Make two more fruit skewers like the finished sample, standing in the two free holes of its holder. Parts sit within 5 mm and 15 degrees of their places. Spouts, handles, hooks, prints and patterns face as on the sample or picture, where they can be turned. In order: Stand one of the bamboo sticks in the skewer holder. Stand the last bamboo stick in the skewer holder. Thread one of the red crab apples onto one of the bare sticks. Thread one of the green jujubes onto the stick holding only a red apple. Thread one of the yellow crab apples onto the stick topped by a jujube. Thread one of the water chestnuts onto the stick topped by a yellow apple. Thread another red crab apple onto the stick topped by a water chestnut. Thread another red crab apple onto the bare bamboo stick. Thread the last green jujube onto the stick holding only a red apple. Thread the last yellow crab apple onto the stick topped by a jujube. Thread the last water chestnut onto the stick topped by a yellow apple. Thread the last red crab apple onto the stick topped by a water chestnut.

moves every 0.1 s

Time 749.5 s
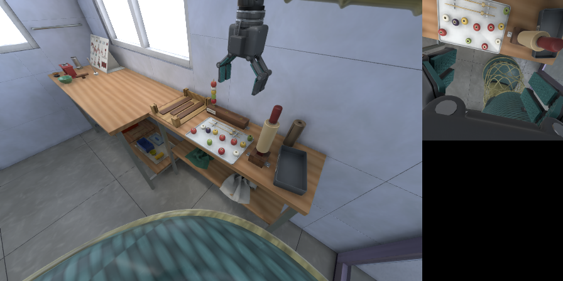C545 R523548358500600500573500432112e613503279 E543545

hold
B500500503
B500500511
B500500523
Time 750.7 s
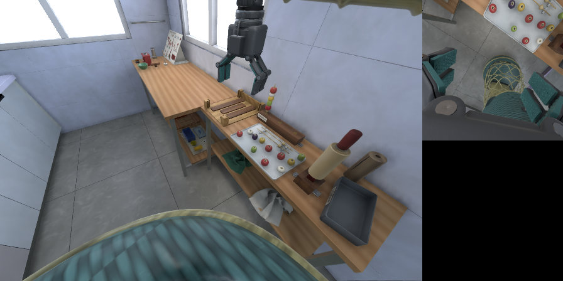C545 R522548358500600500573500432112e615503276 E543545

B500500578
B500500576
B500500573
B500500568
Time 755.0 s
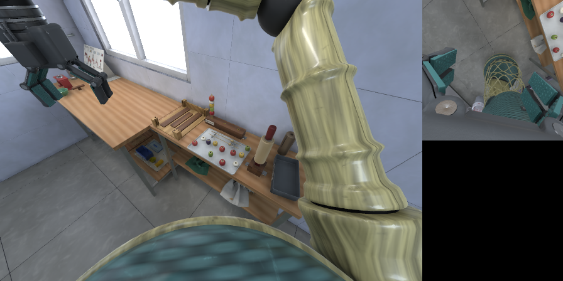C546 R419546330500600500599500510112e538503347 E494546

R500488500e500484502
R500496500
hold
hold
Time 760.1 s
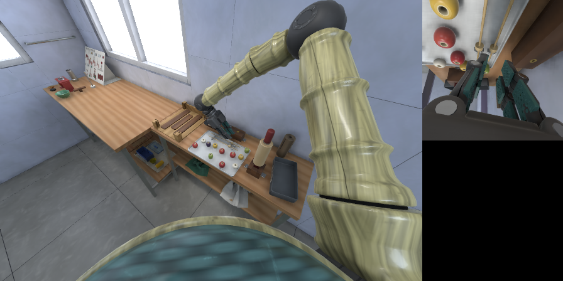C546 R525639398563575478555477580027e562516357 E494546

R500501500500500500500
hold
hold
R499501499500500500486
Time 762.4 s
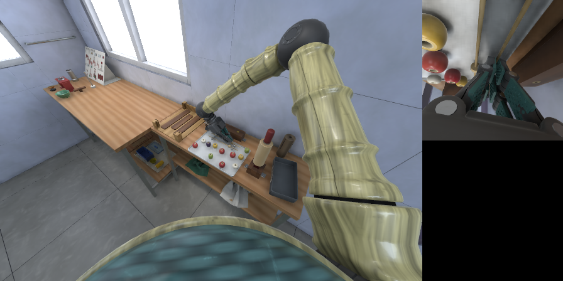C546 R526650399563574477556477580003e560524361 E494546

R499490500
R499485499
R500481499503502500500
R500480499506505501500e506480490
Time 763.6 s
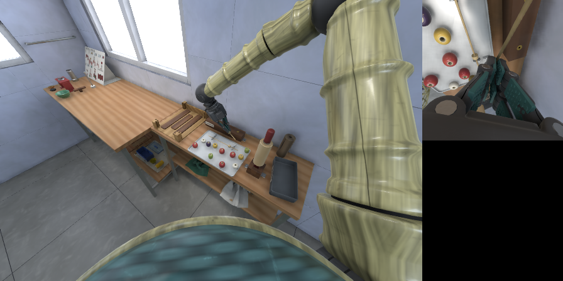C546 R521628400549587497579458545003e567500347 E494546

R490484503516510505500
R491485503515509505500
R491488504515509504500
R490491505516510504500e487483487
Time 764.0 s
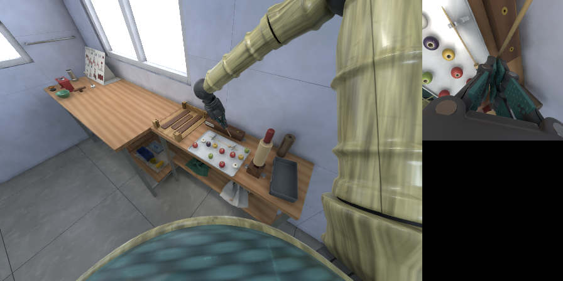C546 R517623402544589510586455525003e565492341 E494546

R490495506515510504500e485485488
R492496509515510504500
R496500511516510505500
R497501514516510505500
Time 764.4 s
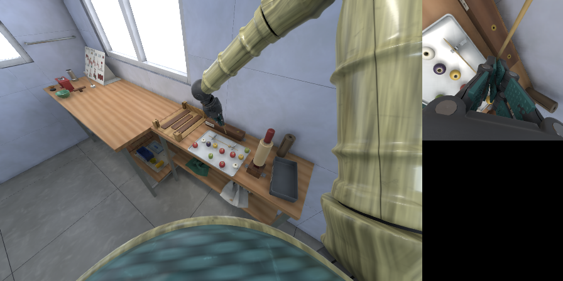C546 R513621406540588526591459498003e559487336 E494546

R498502517516510504500
R499502519516509504500
R502503519516509504500
R505502518515510504500
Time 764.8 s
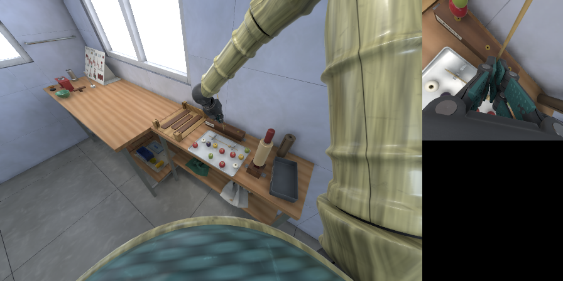C546 R513622413539583539592467479003e551485335 E494546

R507502517515510504500
R508502516516510504500e477498497
R507503515516510504500e475500497
R506504513516509504500
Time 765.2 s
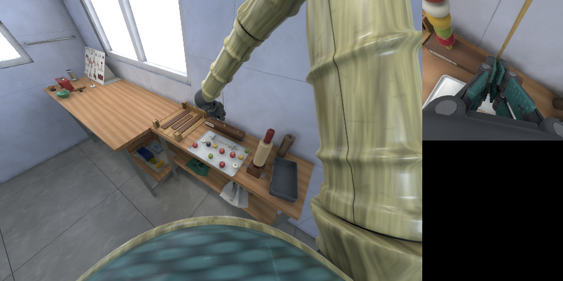C546 R517623421541575553588482456003e541485334 E494546

R505506511516509504500
R503507508515509504500
R502506504510507503500
R500504501506504502500
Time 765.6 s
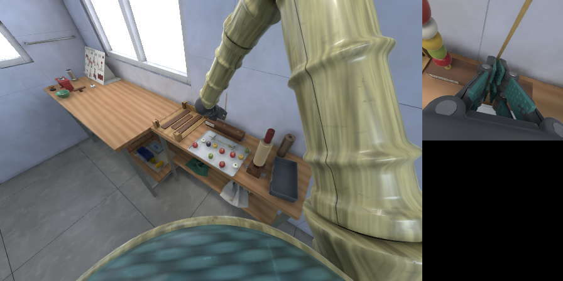C546 R518626425544565561582497444003e533488335 E494546

hold
R499500500
hold
hold
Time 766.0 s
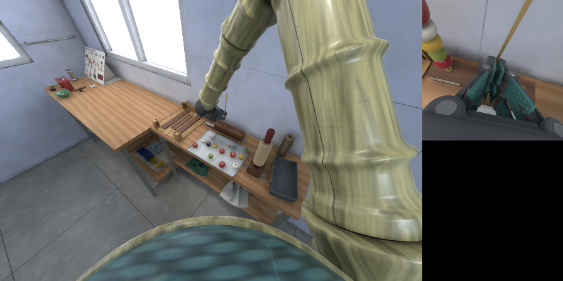C546 R518626425544564562582500442003e532489335 E494546

R501500499
hold
R503500499
R503501499
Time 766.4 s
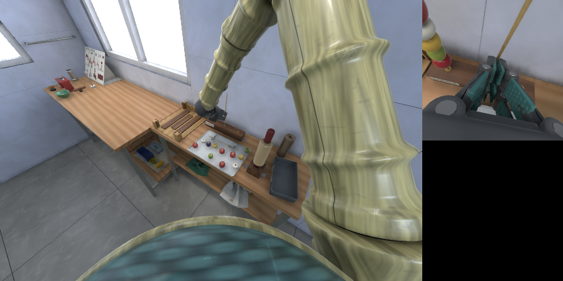C546 R518626425544564562582500442003e532488335 E494546

R501504500
R500506500
R500507500
R500507500
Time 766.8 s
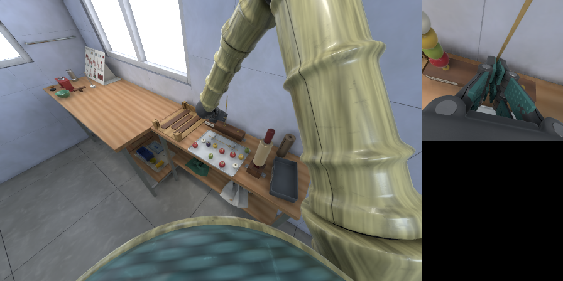C546 R519629424544564562582499442003e532490336 E494546

R500506500
hold
R500501499
hold
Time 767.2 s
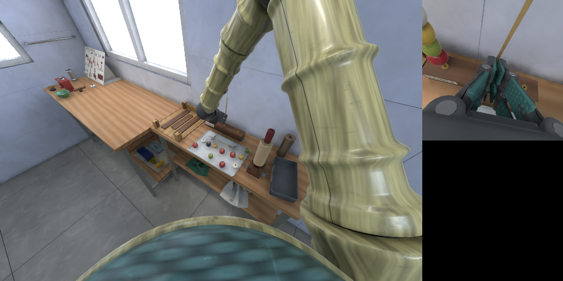C546 R519630424544564562582500442003e531491337 E494546

hold
hold
R500502500
R500504500
R500509500500501499500
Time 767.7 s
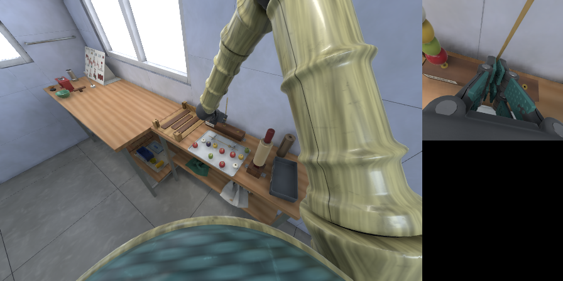C546 R519631424544564562582500442003e531492338 E494546

R499512500
R499514500
R500512500
R500508500
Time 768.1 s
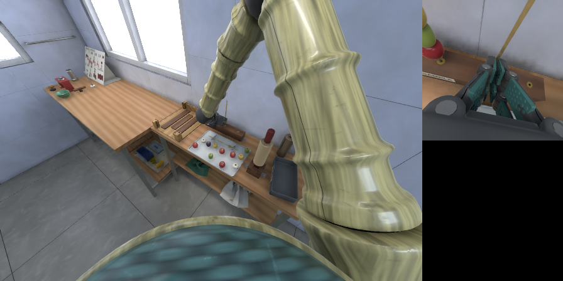C546 R519637425546564562581499442003e529496340 E494546

R500504500500500501520
hold
R499500499
hold
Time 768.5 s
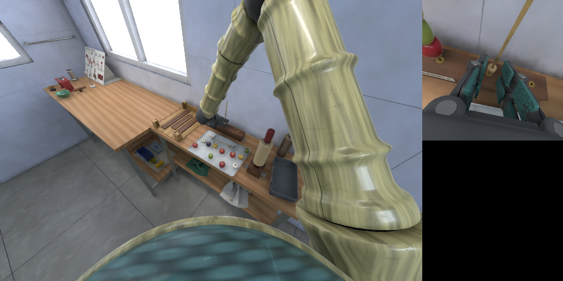C546 R519638425545564562581499442026e529496341 E494546

hold
hold
R499500499
R498499496
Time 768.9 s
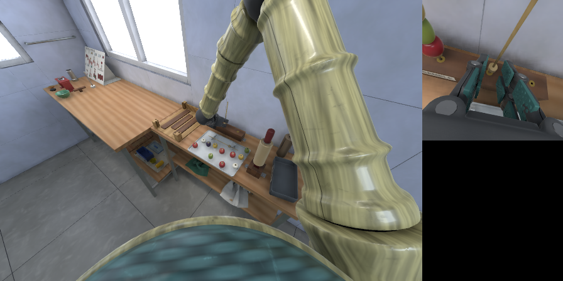C546 R518638424545564562581499442026e529496341 E494546

R495499492
R493498489
R491498487499499499500
R489498485498498499500
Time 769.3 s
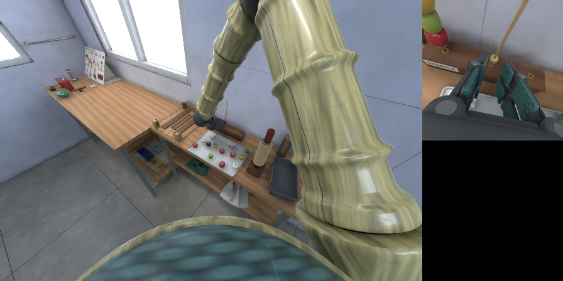C546 R515637419545565562582498443026e527495339 E494546

R489497483493496498500
R489496482488493496500
R490496482485491496500
R490496482484490496500
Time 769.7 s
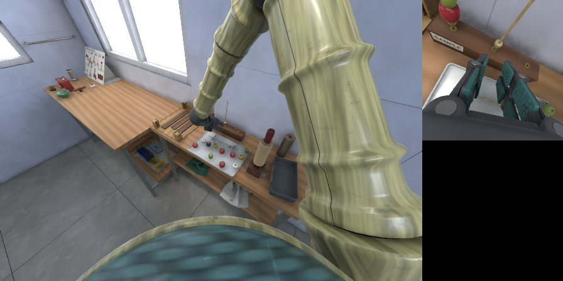C546 R510636411542573555587485454026e529491336 E494546

R490496483484489496500
R490496483484489496500
R491496483483490495500
R492496483483490495500
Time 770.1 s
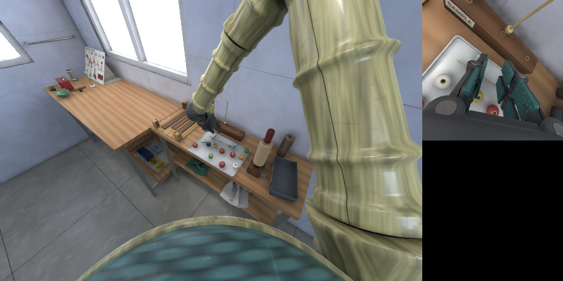C546 R506634404540581542591469474026e537488336 E494546

R497497484484490496500
R502498485484490496500
R506499487484490496500e523504507
R509500490484490495500
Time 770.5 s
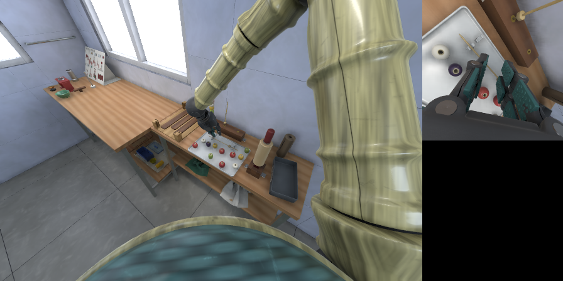C546 R507633398540587528591459497026e547490338 E494546

R509500492484490495500
R510500494484490496500
R511501495484490496500
R510502495483490495500
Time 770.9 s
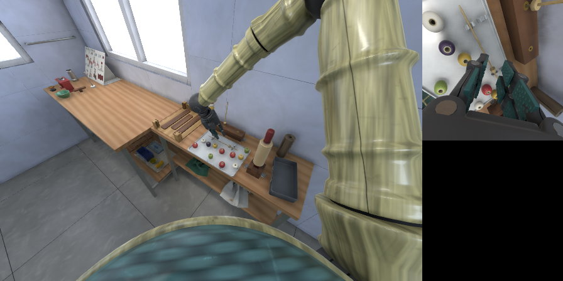C546 R512634395543589513587455521026e557494343 E494546

R509502496484490495500
R508503497484490495500
R508504497484490495500e504515510
R508505497484490495500e502515510
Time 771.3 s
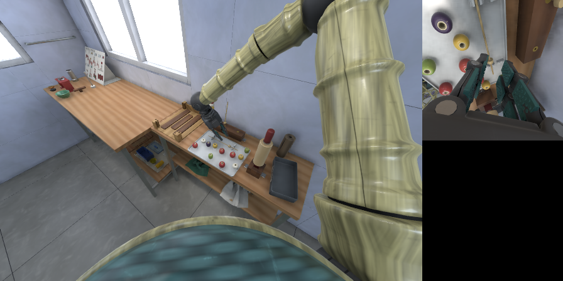C546 R516635393549587498578457545026e561501347 E494546

R507505498484490496500e502515510
R507505498484490496500
R508505497484490495500
R507505498485490495500
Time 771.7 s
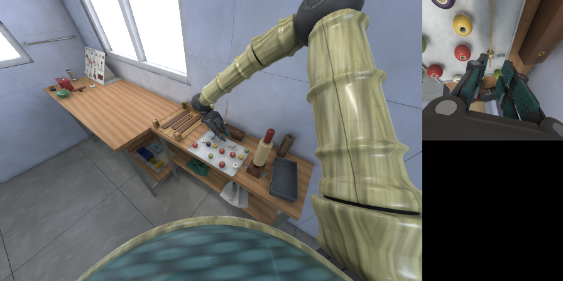C546 R519637392556582485567466566026e562508352 E494546

R506505498485490495500
R504505499485490496500
R503503499489493497500
R503502499494496498500
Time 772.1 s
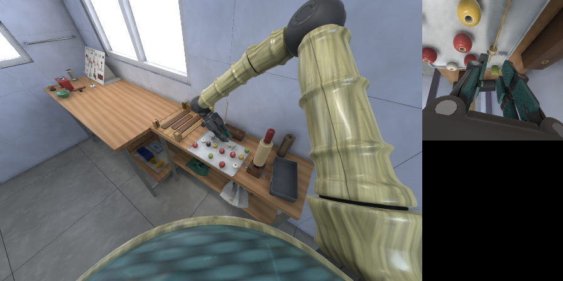C546 R521639392562575478557476579026e560515356 E494546

R501501499497498499500
R500500500
hold
hold
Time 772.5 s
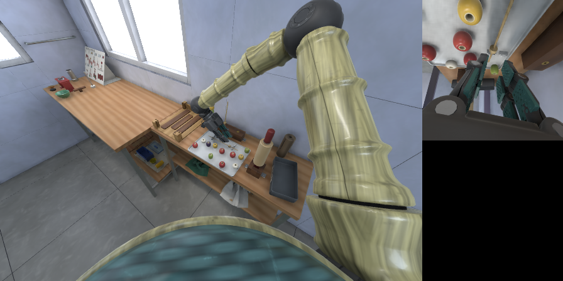C546 R521639392563574477556477580026e560515356 E494546

R500502499501500500487
R500505499
R500510499
R500515500e494507504
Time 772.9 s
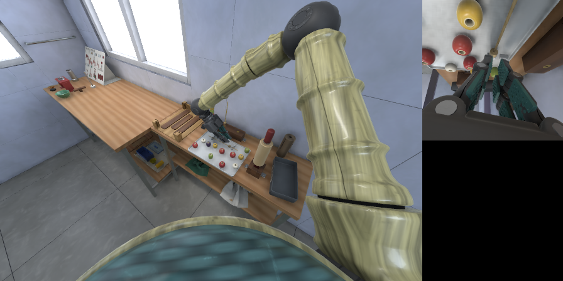C546 R521643392563575478556477580013e560517357 E494546

R501517501
R501517502
R502514502
R502511502
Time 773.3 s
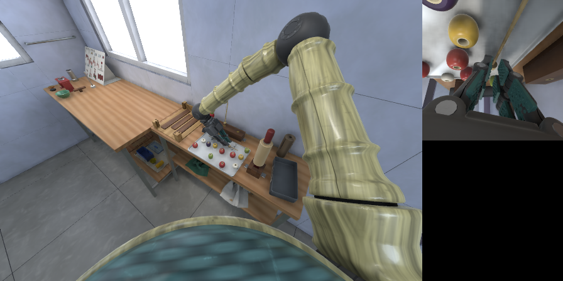C546 R522650393563575478556477580013e558521359 E494546

R500506501
R500503500
hold
R500500500
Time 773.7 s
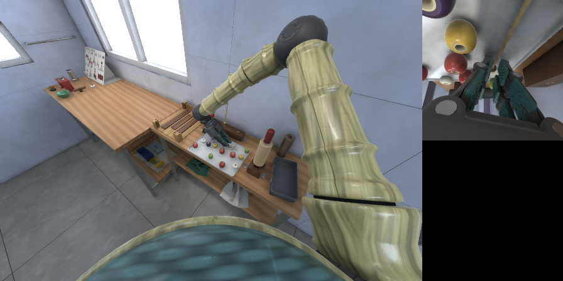C546 R522651393563575478556477580013e558523360 E494546

R500500500500500500487
hold
hold
hold
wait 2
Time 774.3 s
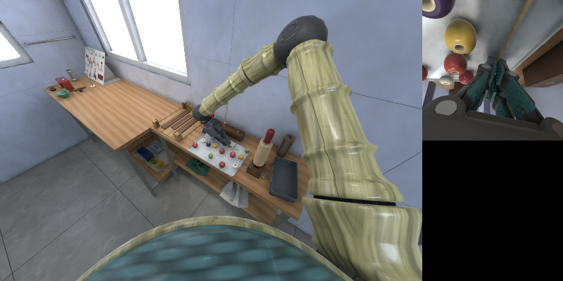C546 R522651393563575478556477580003e558523360 E494546

R499497500
R499495500
R500489500
R500484499501501500500
